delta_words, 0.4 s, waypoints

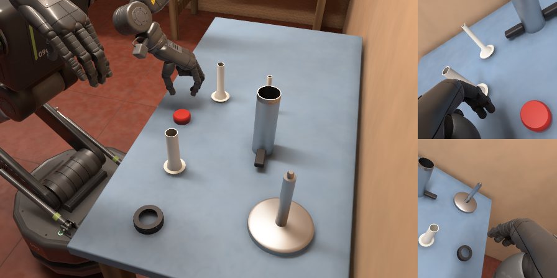R -224 359 571, 0 100 0, 87 0 -50, 96, tips 15 -12 123, 21 106 124, 4 106 125, -13 107 122, -28 104 102. L -73 613 841, 0 100 -1, -100 0 -8, 38, tips 15 -21 125, 25 -74 126, 7 -74 125, -10 -40 66, -21 -39 60. Base. Camera 663, -1 68 73, 100 1 0

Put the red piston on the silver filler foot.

R near 1 L left 2 up 5 near 58 tipaway 1 cw 13 open 29t500515500i499486500m500486500r500500500l500500500
